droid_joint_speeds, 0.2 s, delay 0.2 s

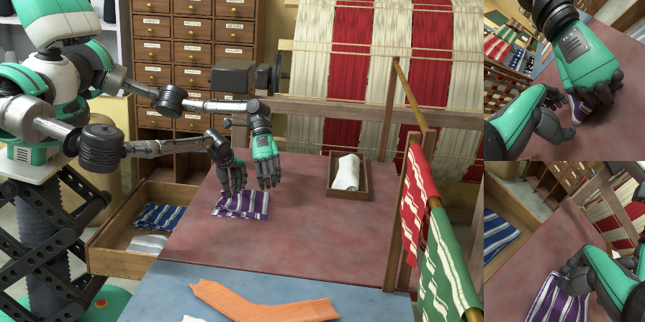R joints 88 21 -92 74 101 -47 -47, 567 52 824, 16 0 -99, 2 100 0, 2, tips 13 33 125, 21 49 125, 3 51 125, -13 48 122, -28 49 109. L joints 72 19 -47 56 79 -69 -63, 668 75 857, 19 -2 -98, -17 98 -5, 50, tips 15 -15 124, 21 -80 125, 4 -80 125, -13 -80 122, -28 -82 109. Torso joints 211. Base. Camera 831 -1334 1513, -15 91 -39, 98 18 3

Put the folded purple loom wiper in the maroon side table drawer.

[0.00, 0.00, 0.00, 0.01, -0.01, 0.00, 0.01, 1.00, 0.000, 0.000, 0.000, 0.000, 0.000, 0.000, 0.000, 0.000, 0.000, 0.000, 0.000, 0.000, 0.000, 0.000, 0.000, -0.07, -0.01, 0.00, -0.04, -0.01, 0.06, -0.07, 0.47, 0.000, 0.000, 0.000, 0.000, 0.000, 0.000, 0.000, 0.000, 0.000, 0.000, 0.000, 0.000, 0.000, 0.000, 0.000, 0.000, 0.000, 0.000, 0.00]
